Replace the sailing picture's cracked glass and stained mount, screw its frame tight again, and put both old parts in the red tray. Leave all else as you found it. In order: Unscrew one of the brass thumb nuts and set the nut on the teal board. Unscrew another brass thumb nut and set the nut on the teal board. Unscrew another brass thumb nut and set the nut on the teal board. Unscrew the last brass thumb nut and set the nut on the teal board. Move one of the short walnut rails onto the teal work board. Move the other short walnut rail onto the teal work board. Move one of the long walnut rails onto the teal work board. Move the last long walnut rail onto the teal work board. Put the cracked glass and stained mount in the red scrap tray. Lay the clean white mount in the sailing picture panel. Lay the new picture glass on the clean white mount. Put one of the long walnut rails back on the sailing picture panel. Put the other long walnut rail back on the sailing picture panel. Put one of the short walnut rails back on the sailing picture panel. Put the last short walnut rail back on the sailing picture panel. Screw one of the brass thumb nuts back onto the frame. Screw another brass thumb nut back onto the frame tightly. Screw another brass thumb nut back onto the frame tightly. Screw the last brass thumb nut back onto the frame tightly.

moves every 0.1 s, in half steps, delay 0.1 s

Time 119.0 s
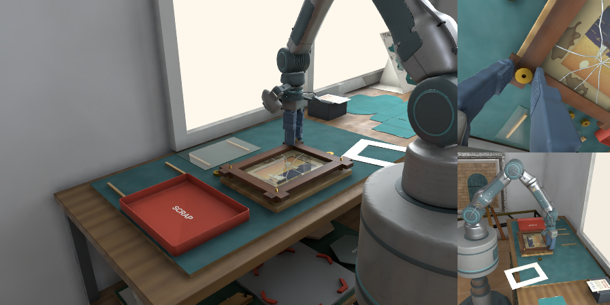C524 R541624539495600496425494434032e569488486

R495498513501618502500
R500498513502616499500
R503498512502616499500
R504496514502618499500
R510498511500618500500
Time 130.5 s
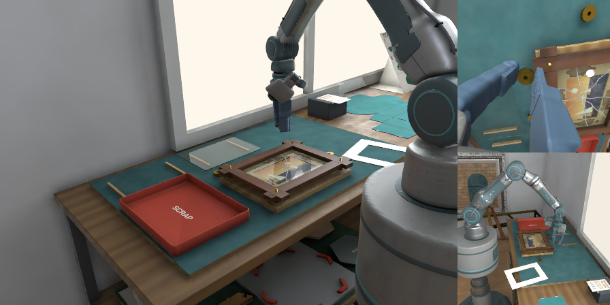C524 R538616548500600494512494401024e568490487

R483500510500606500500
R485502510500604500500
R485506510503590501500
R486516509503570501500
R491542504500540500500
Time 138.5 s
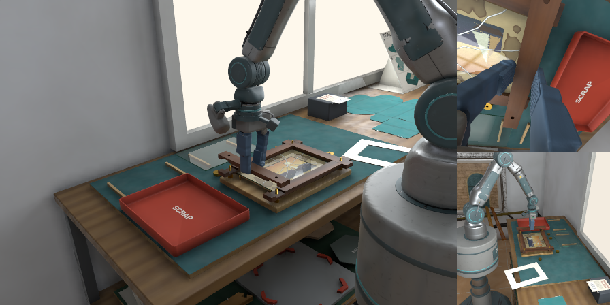C524 R504618483493600495421491439029e553476454

hold
hold
hold
R503498496
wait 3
R520496524
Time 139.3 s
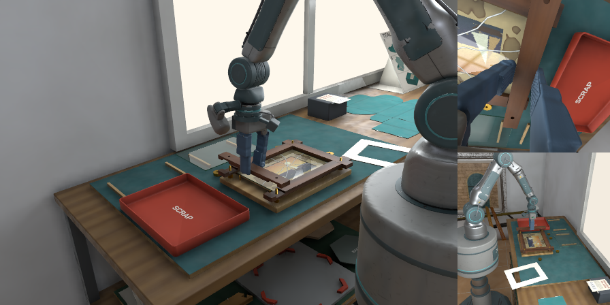C524 R504618482493600495421492439029e553476454

R539496550
R557496573
R566498588
R571498594
R572496596
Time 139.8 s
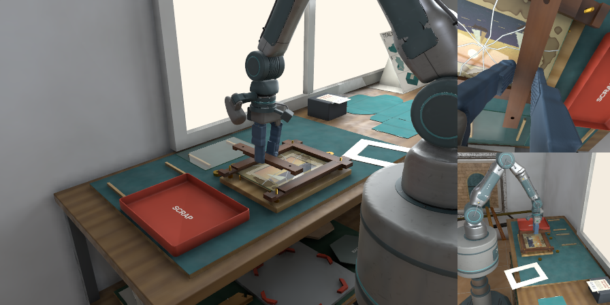C524 R517618500493600494421491439029e558477462

R575496597
R575498597
R572498596500500500500
R572496596
R573498598
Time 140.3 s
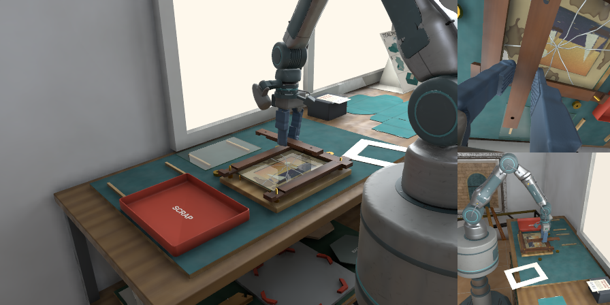C524 R536618526492599493421490439029e568480476

R572498596
R572496596
R572496596
R570498597
R570498595
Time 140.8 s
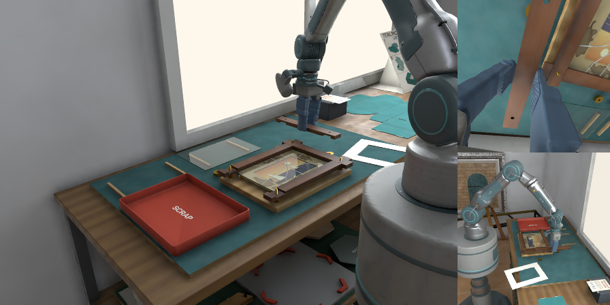C524 R557617556492599494421490439029e580490492

R571498594502502499500
R571496594
R570496595
R569498594
R567506590
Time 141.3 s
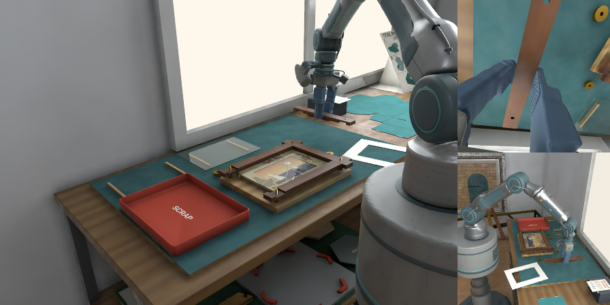C524 R574617580492599493421490440029e588501503

R560516580
R537546549
R513572518
R499570503
R498552496
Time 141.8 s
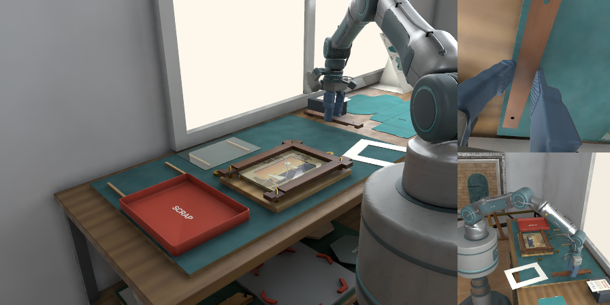C524 R585629595492599494421490440029e594520514

R497534495
R498522496
R498508496
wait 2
R498506496500500500510
R498506496500500500509
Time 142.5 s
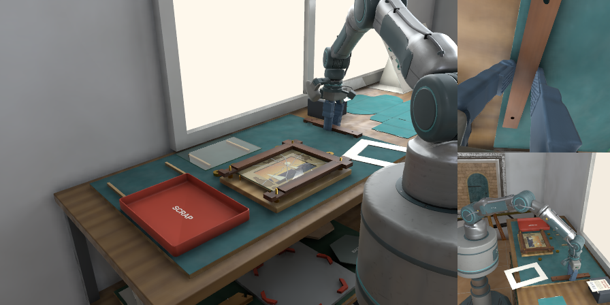C524 R585635595492600495421490440029e594524516

hold
hold
hold
hold
R497504495500500500504
R495504494
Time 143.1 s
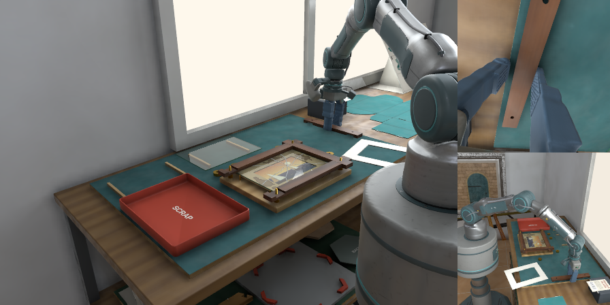C524 R585635595492600495421490440038e594524516

R495488494
R495460494
R497428495
R499410494
R491418476
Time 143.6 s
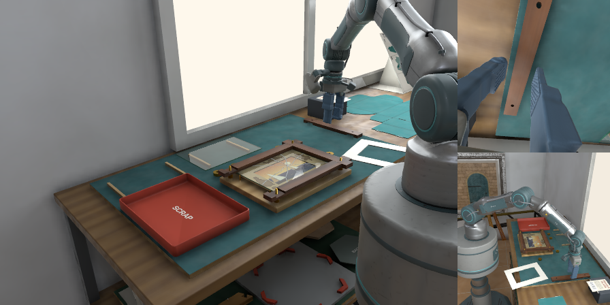C524 R584626594492600495421491440042e594519514

R476444440
R462470410
R454486393
R454494389
R454498389
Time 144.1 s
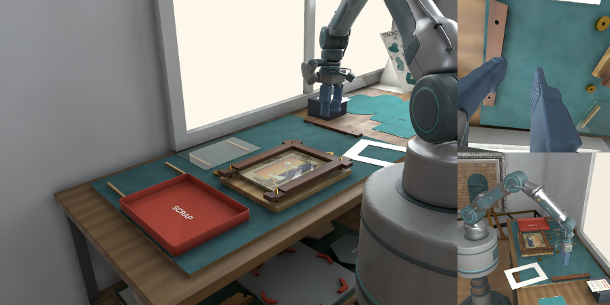C524 R575616571492600495421491440042e589495499

R456498388
R453496387
R453496387
R453496387
R454498389
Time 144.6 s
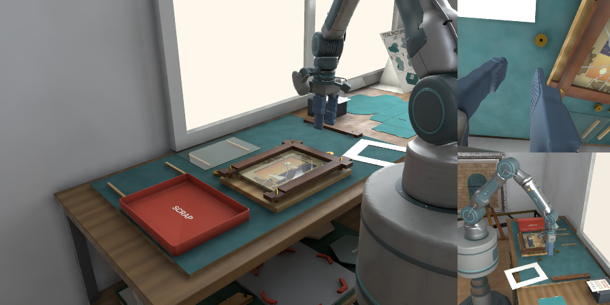C524 R564616544492600495421491440042e584484486

R455498391499498498500
R463504409
R474514437498500501500
R488518466
R496510486
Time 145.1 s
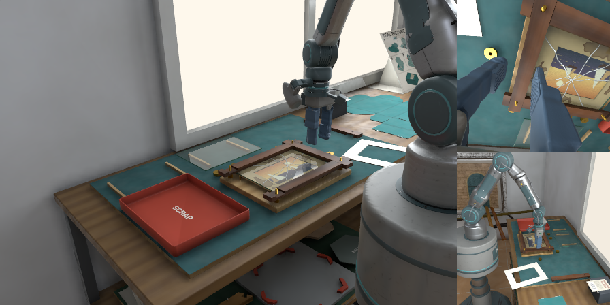C524 R555618521493600495421492439042e579476474

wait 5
R499498498
hold
R499498498
hold
hold
R497518499500500500497
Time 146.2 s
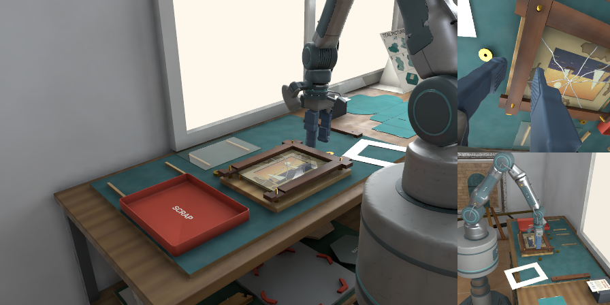C524 R554619520493600495421491439042e578477474

R498536501
R498540501
R502530499500498500497
R502516499
R502502499503500501500
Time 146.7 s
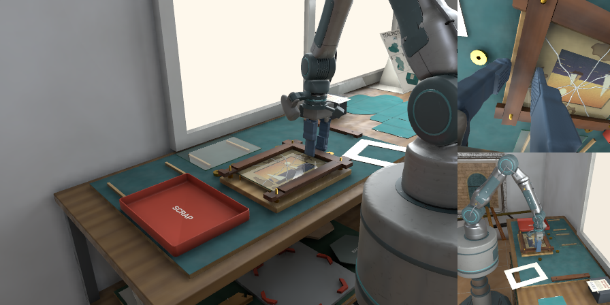C524 R554627521493600494421491439036e576481480

hold
hold
hold
R502498499500500500497
hold
R502498499500500500488
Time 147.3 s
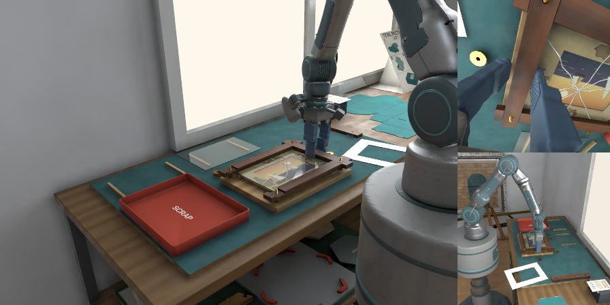C524 R554627521493600495421491439036e576481480

hold
hold
hold
R499498498500500500493
R499498498500500500504
hold
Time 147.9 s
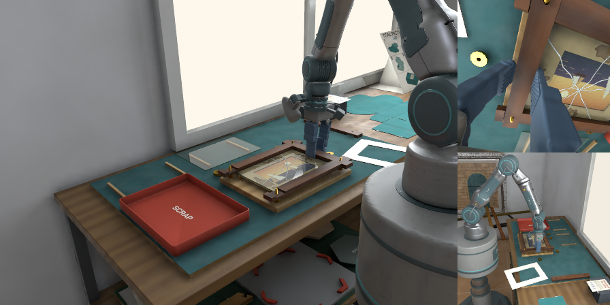C524 R554627521493600495421491439029e576481481

hold
hold
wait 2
R501490497
R501482497
R501474497
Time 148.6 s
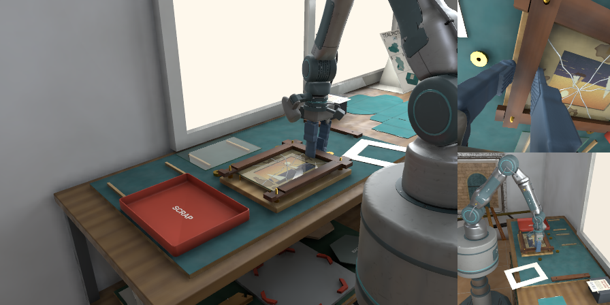C524 R554627521493600495421491439029e576481480

R499470498
R499464498
R500462500
R501474497
hold
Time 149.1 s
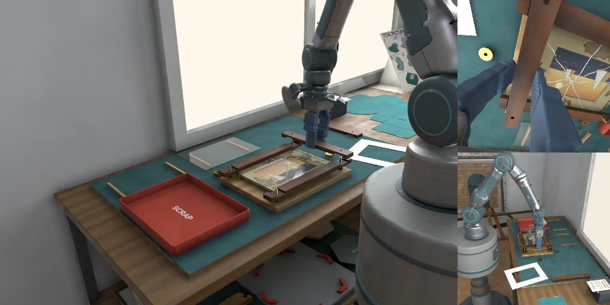C524 R554618521493600495421491439029e578476474

hold
hold
R509498529
R517496563
R526498596
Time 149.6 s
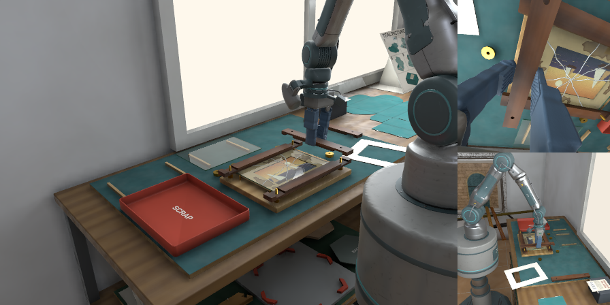C524 R555618523493600495421491439029e578477475

R530498614
R532498620
R532496620
R532496622
R532496622502502499500
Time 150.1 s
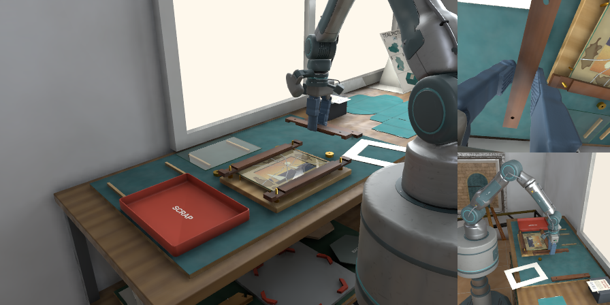C524 R562618554492600494421490439029e582488491

R532498622
R527506613
R519538577503500501500
R509570538
R502576510
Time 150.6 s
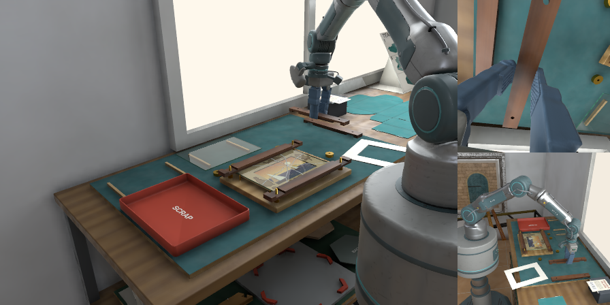C524 R570623585492599493421490440029e586512510

R497562499
R498542496
R498524496
R500510496
hold
